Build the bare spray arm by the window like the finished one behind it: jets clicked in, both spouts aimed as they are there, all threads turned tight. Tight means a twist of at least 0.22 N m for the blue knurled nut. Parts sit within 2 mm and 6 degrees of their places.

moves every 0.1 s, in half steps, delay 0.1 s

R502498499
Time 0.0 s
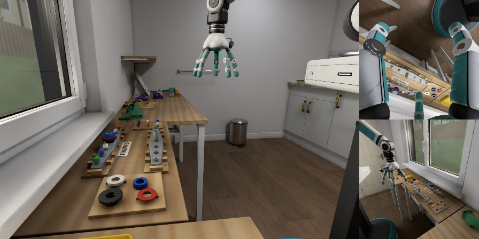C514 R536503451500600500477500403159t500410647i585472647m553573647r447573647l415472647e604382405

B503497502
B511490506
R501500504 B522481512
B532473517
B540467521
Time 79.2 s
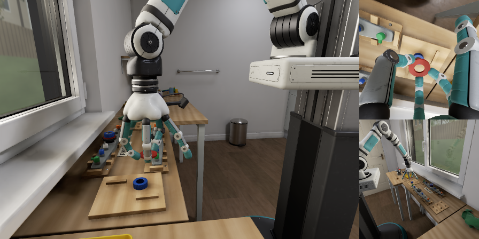C514 R480548364500600500449500414038t500474646i594469643m516522646r484522646l401468640e537406395

R496476599502544499500i497501501
R497480601502544499500
R497484601500544500500i498501501l502501501
R498488603500544500500
R500490602502544499500
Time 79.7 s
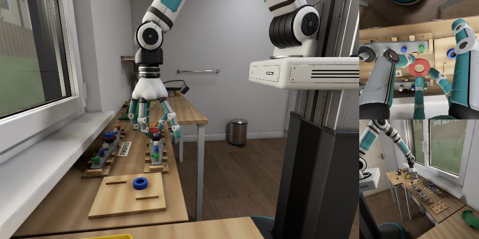C514 R478542391500600499417499444038t500474646i590471645m516522646r484522646l406469643e539399410

R498492603502544499500m493488494l502501501
R498496603500542500500
R499500596500536500500
R499502583502528499500
R500504559502516499500
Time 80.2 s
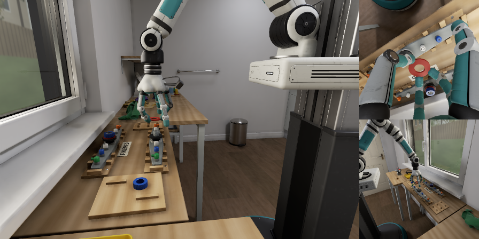C514 R477541419500600499402500481038t500474646i589471645m516522646r484522646l408470644e539397423

R501502538
R500500519
R502498506501500502500
hold
R502498499
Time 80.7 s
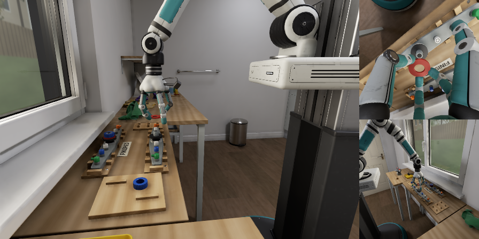C514 R477542428500600500401500488038t500474646i589471645m516522646r484522646l408470644e538398427

hold
Rr507488494l502500500
R501514502
R501542504
R499558504l501501501
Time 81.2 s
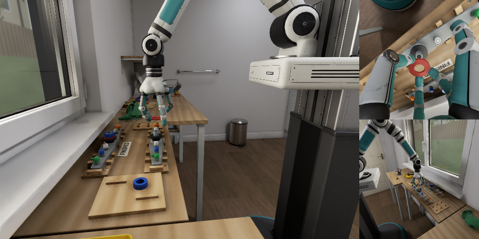C514 R477544428500600500401500488038t500474646i589471645m516522646r484522646l410470645e537398427

R501556502
R503542501
R503528501
R503518501
R503512501
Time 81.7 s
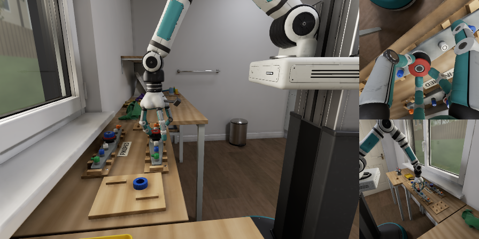C514 R476556428500600500401500488038t500474646i589471645m516522646r484522646l411471645e529406428

R503508501
hold
hold
R503496501t500512494m494491495r506491495
R503494501t500504499m498497499r502497499
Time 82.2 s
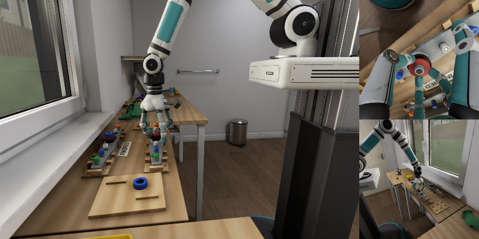C514 R476558428500600500401500488038t500474646i589471645m516522646r484522646l411471645e528408428

Rt500499500m500501500r500501500
hold
Rm501501500r500501500
R501496502t500500499r499500500
R501488502t500497500m502502500r498502500
